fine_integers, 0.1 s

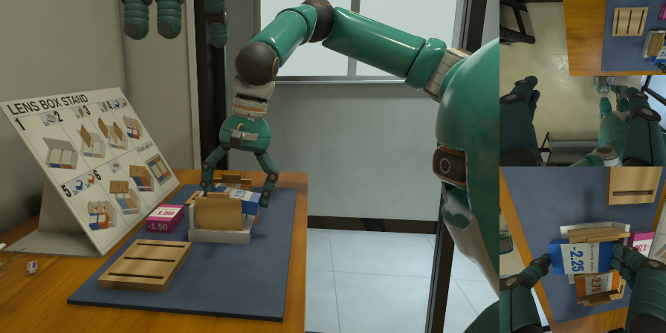R 509 2 839, 17 1 -98, 98 6 17, 85, tips 0 -54 145, 12 48 147, -12 47 147. L 454 340 1102, 0 0 -100, 0 -100 0, 126, tips 0 75 145, 12 -74 147, -12 -74 147. Base. Camera 334 663 1070, 21 -94 -25, -98 -22 -1
50924,194,83906,20679,21990,1971,8460,0,-5409,14518,1152,4779,14668,-1151,4742,14653,45362,33978,110171,31413,19,6,12610,0,7514,14545,1151,-7406,14654,-1152,-7406,14654,0,0,0

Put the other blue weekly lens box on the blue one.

51821,248,84428,20169,21452,2964,9563,0,-6009,14518,1151,5579,14668,-1152,5642,14653,45377,33989,110162,31415,19,8,12610,0,7514,14545,1151,-7406,14654,-1151,-7406,14654,3,2,1
